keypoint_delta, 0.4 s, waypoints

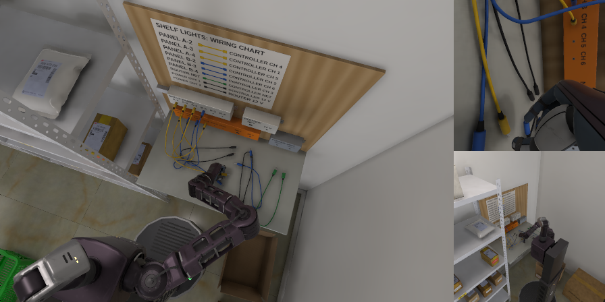R -9 1086 267, 63 78 -1, 2 0 100, 13, tips 13 22 105, 13 57 105, 5 37 62, -8 34 56, -18 33 50. Base. Camera 1977, 1 94 33, 100 -1 0

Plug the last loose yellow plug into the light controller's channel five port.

R495531495501503510500498518t501500500i500500500m500500500r500500500l500500500
